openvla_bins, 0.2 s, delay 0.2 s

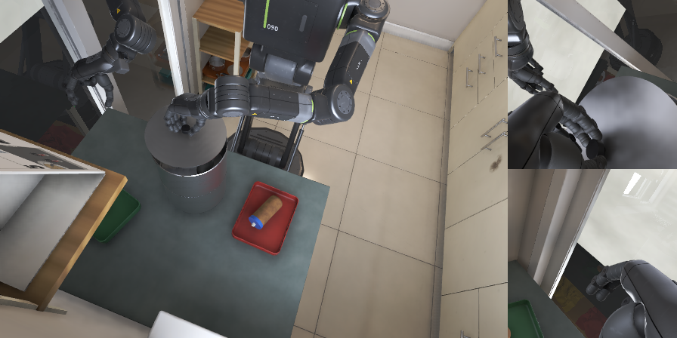R -424 -179 818, -28 66 69, -95 -8 -30, 63, tips 15 8 124, 24 85 125, 6 86 125, -10 41 66, -22 39 60. L -172 -107 810, -30 58 75, 74 64 -19, 16, tips 14 -32 124, 21 -62 125, 4 -63 124, -12 -59 122, -28 -61 109. Base. Camera 1028, 9 -48 -87

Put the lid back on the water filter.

129 129 128 128 128 128 167 128 128 128 128 128 128 128 128 128 128 128 128 128 128 128 130 128 128 128 128 128 4 128 128 128 128 128 128 128 128 128 128 128 128 128 128 128 128 128 128
